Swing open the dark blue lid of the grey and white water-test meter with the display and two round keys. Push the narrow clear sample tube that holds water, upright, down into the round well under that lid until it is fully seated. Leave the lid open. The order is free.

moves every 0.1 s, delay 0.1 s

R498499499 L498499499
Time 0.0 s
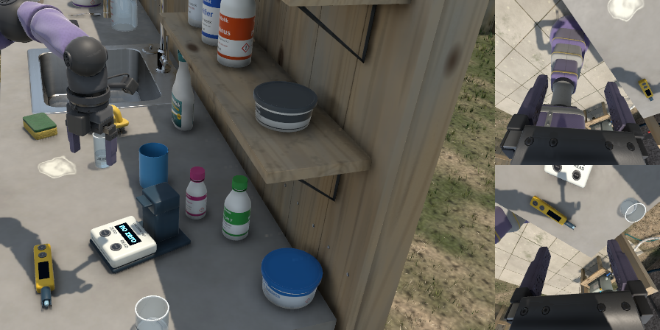C532 R445635461500600500591500458068e403588499 L357632552500600500591500458068e301593559

R499502500501501499500
R500512500503505497500e500499499 L498500499
R501527502506511494500e500497498
R499541507508517493500e500497498
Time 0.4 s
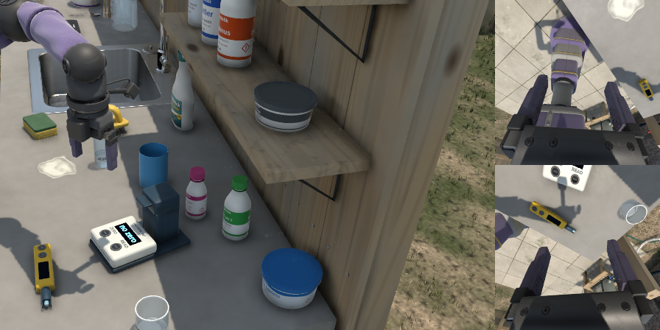C532 R445639461503600503588499453068e403588498 L357632552500600500591500458068e302593559

R494549512508522494500e499494497
R487548516506524496500e498493497
R481541517504521498500e498494499
R481528514502515500500e498496500
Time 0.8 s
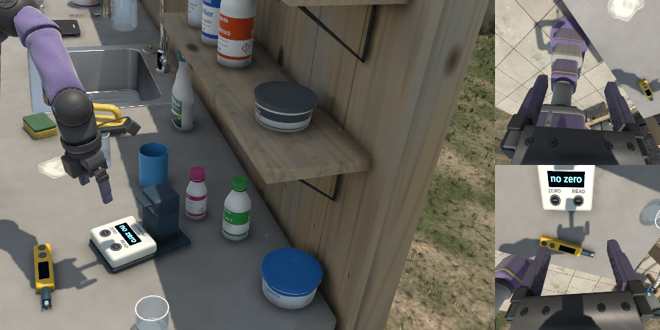C532 R442661467513599511568499427068e403585497 L357632552500600500591500458068e302593559

R487514507501509501500e499498500
R494504502
hold
hold
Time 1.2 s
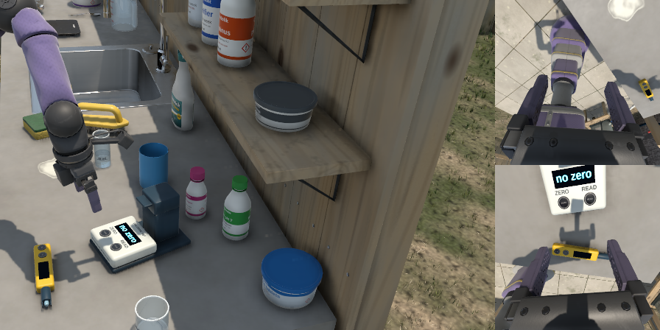C532 R438666471514598511560500420068e402583496 L357632552500600500591500458068e302593559

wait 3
R497498498
hold
hold
R499500500501500499460
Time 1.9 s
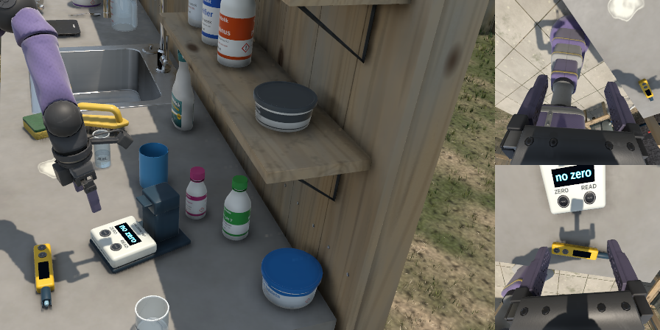C532 R438666470514598510560500420068e402583496 L357632552500600500591500458068e302593559

R504505505504500495460
R511511510508500490460
R515515512510500487460
R516516512511500485460
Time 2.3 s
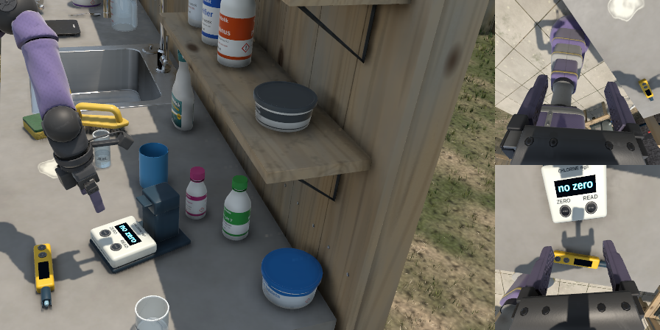C532 R441669473521596516560500420051e404583493 L357632552500600500591500458068e302593559

R516516513512500485463
R516516514512499485500
R516516514512499485500
R517515514511500485500
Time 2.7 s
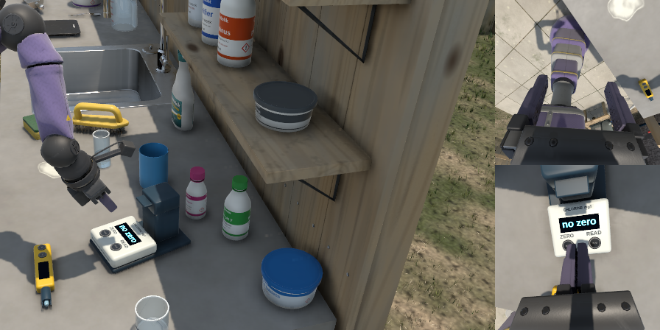C532 R449677478541585532560501420000e409589485 L357632552500600500591500458068e302593559

R518514514509501488500
R518511514506500491500
R515506512503500495500
R511500510
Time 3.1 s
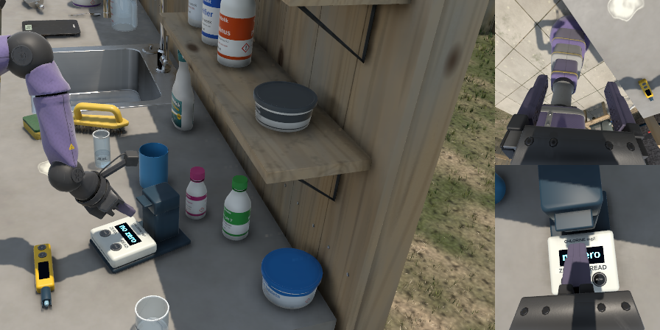C532 R458683485555572542560500420000e413599481 L357632552500600500591500458068e302593559

R506493506500500501500
R502486503499500502500
R502480502497500503500
R504477504496500504500
